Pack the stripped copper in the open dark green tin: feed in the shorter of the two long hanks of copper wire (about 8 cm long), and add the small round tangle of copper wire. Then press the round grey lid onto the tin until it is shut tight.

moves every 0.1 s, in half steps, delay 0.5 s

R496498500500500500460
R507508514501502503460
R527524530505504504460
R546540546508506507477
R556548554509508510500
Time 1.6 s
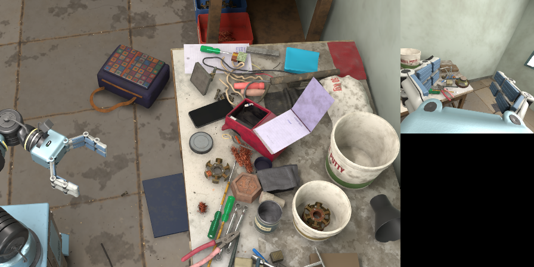C559 R441825421589507455455499411120

R562554561510510513500
R566556562512510513500
R566556562512510513500
R564554562510508513500
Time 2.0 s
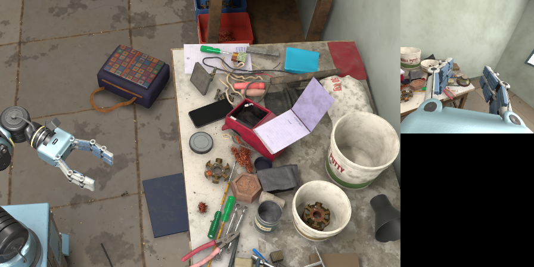C559 R447830426587511453452500412075

R566554562511508511500
R566554562513508511500
R566554562512508513500
R564554562510508513500
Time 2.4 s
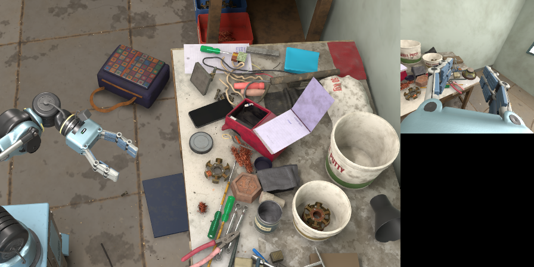C559 R461842439582522447445502416075

R566554562510510513500
R566554562512510513500
R566554561513508511500
R566554561511508511500
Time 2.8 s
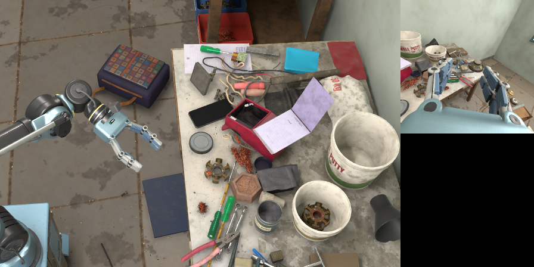C559 R476855453576533444440504420075

R566554562511508511500
R566554562513508511500
R566554562513510511500
R567554563510510513500
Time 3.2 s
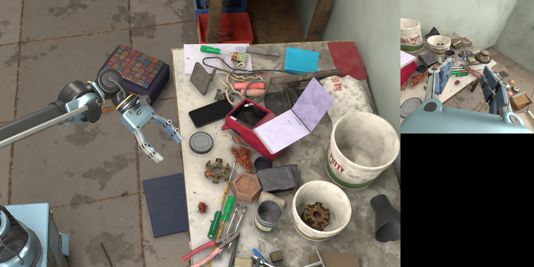C559 R491867466569543442434504425075

R566554562510508513500
R566554561511508511500
R566554561511508511500
R566554561511508511500
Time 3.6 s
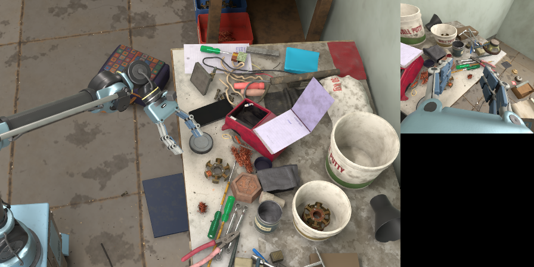C559 R505879480560554441428504431075

R563550559511508511500
R558546555511508511500
R547538544510506508500
R535528531507504505500
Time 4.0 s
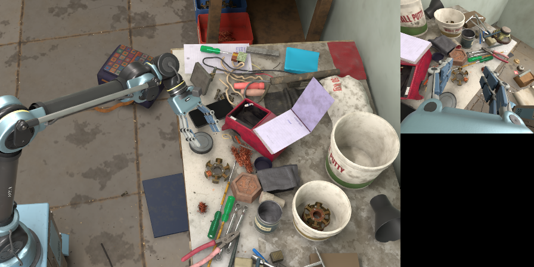C559 R520892493551563441423502436075

R519514518504502501500
R507506509
hold
hold
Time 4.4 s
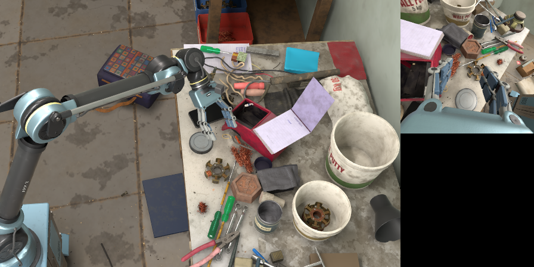C559 R532902505542571443419500441075

hold
hold
hold
R497494501
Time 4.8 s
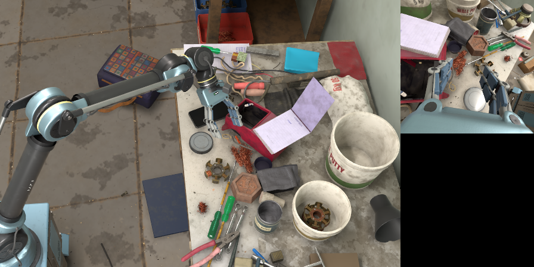C559 R535905507541572443419500442075

R496494500
hold
hold
R501500498500500500465
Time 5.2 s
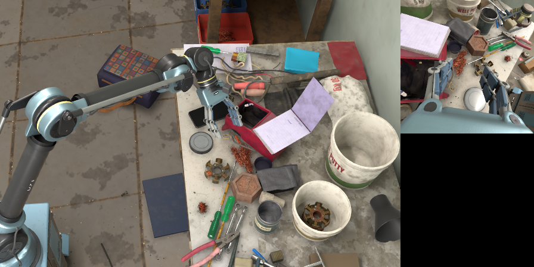C559 R535905507541572444419500442075

R508516490
R517534483
R524546477
R524548477
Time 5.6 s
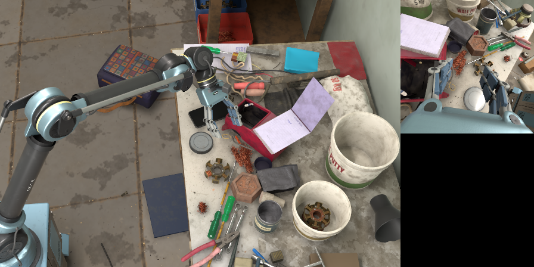C559 R535904507541572444419500442075

R519546479
R511542487
R506534496
R503528499
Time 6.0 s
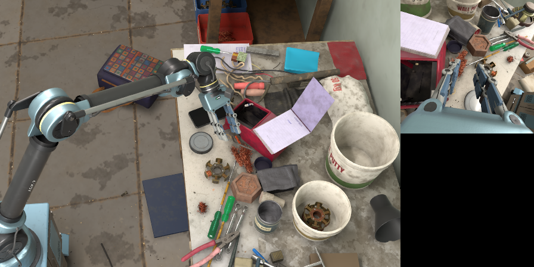C559 R539911504541572444419500442040

R500516500
hold
hold
hold
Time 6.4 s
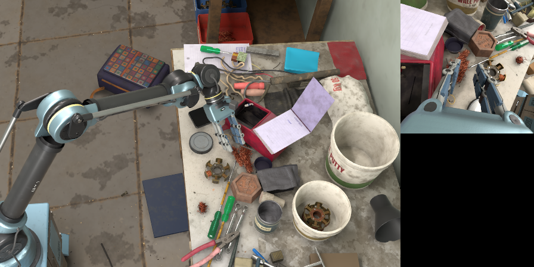C559 R542921501541572443419500442040

R497498501
R499502502500496500500
R499506504500494500500
R499506502
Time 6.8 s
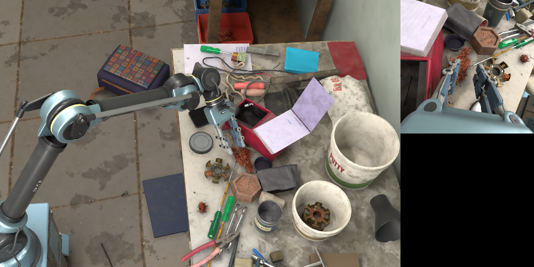C559 R542923501541572443419500442040

R497506501
R498508499
R498508499
R498508499
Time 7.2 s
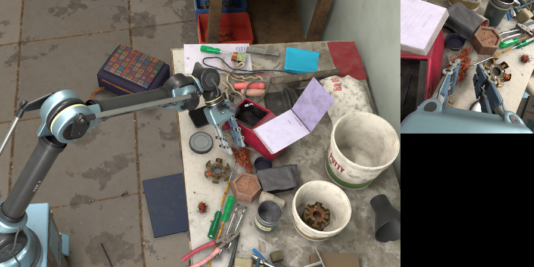C559 R542924502542572444420500440040

R497508501
R497510501
R500510500
R500508500
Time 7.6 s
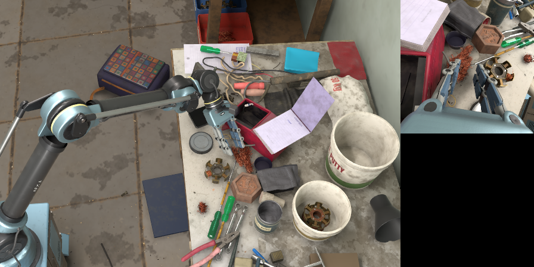C559 R542926502542572445420500440040

R498498499
hold
hold
hold
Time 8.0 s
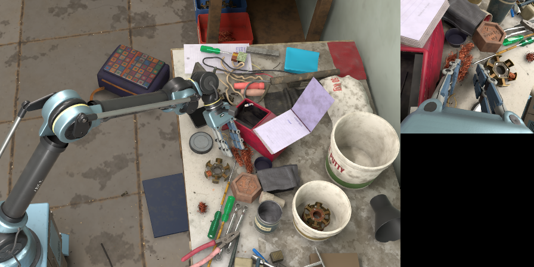C559 R542929502542572445420500440040

hold
hold
R500498500500500500468
hold
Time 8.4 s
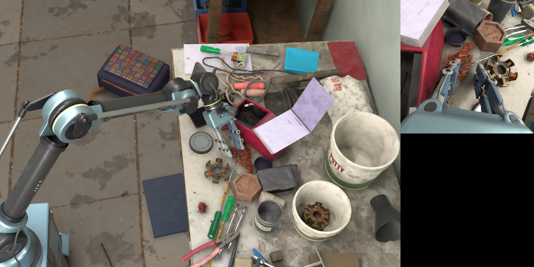C559 R542929502542572445420500440040

hold
hold
hold
hold
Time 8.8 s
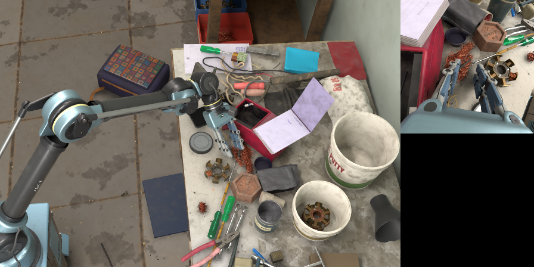C559 R542929502542572445420501440039

hold
hold
R497488501
R497478501500498500500
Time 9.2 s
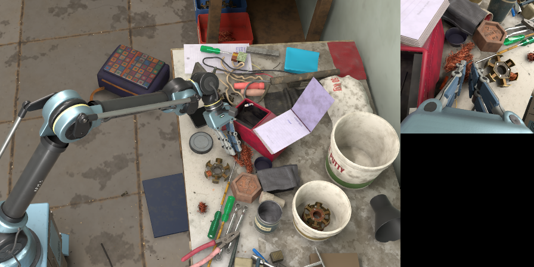C559 R542929502542572445420500440014

R496472500500486500500
R497474503500474500500
R499482504500468500500
R502490505500468500500
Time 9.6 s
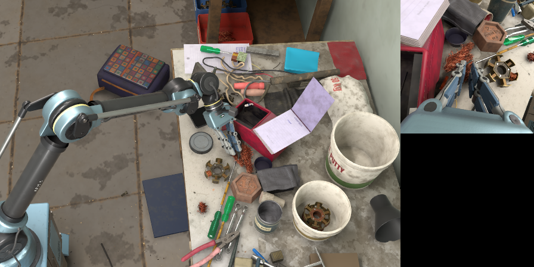C559 R542928502542572445420500440014

R501494503500476500500
R500496500
R500498500501496498500
hold
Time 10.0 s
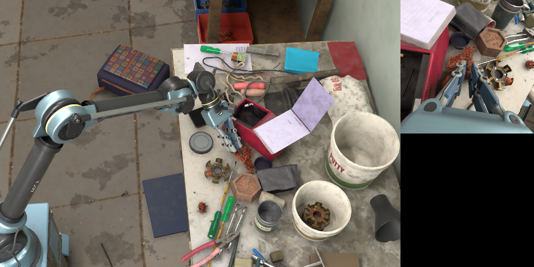C559 R542924502550572452431500428014

R498498499500500500500
hold
hold
hold
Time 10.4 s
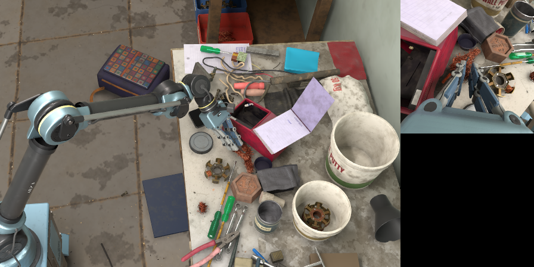C559 R543924503555572458439500421014

R503498503500492500500
R509498506500484500500
R513498505500476500500
R515498506501472498500
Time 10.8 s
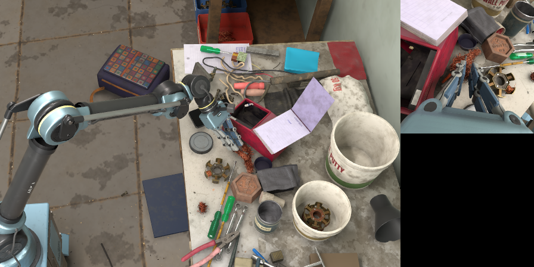C559 R543924503555572458439500421014

R517496505501470498500
R517496507500468500500
R514498503500472500500
R509498499500478500500
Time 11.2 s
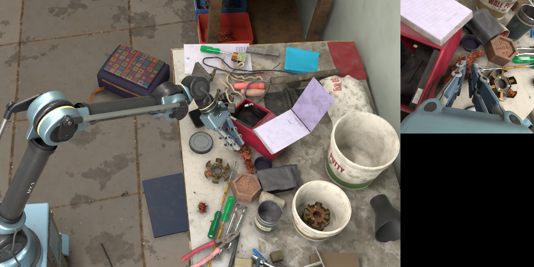C559 R545924504559572464448500415014

R504496500500486500500
hold
hold
hold
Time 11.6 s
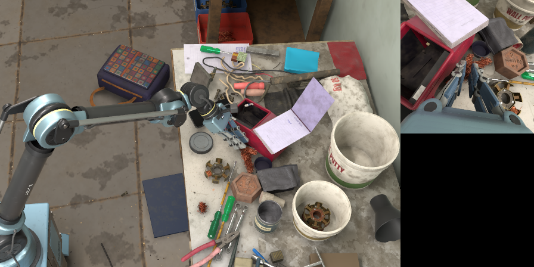C559 R549924505566572477468500405014

R496490499
R496480499
R493472497
R487466495502502501500
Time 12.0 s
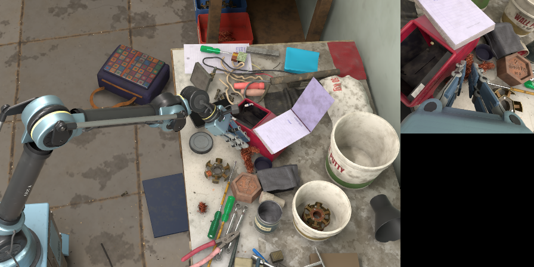C559 R549924505567572481474500404014

R471446486504504506500
R459430473504504512500
R463424451505504519500
R478430431508504524500
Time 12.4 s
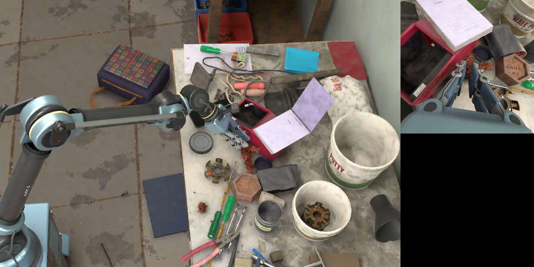C559 R549921504567572481473500404014

R502448415509502527500
R519466404510500530500
R529476400509500532500
R533480399509498532500
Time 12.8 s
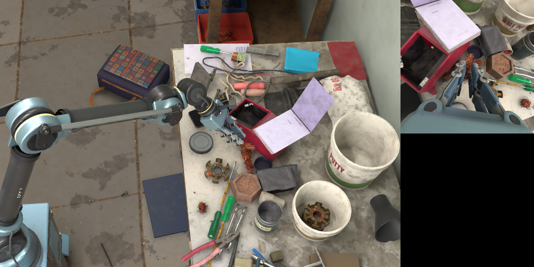C559 R542908499560578482471500404014

R535482400509498532500
R535482400509498532500
R535482402510498530500
R533482401510498530500
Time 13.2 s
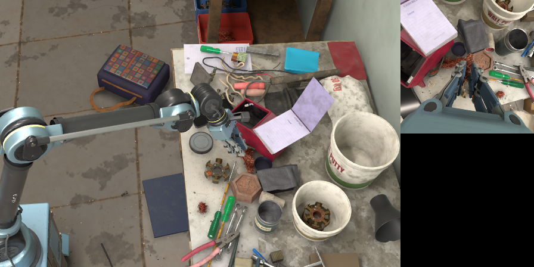C559 R545900479540591487470500405014

R530482407508498529500
R529484417507498526500
R521488437505498519500
R513490456503500514500
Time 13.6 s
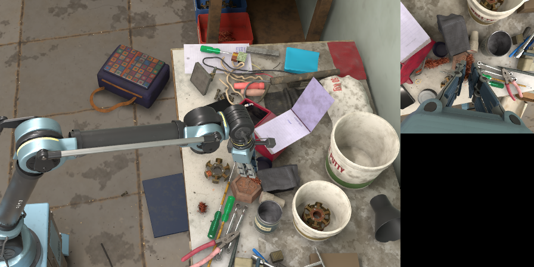C559 R555896455515599496472500404014

R506494479502500507500
R504498491
R498496499500500500500
hold
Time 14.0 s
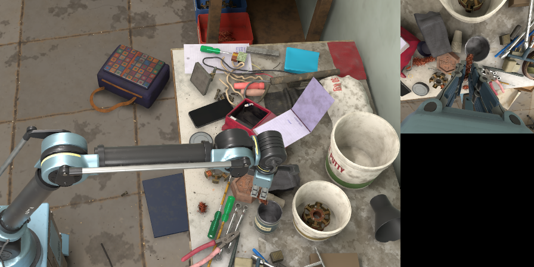C559 R560893440499600501474500404014

hold
hold
R510520496
R524542492
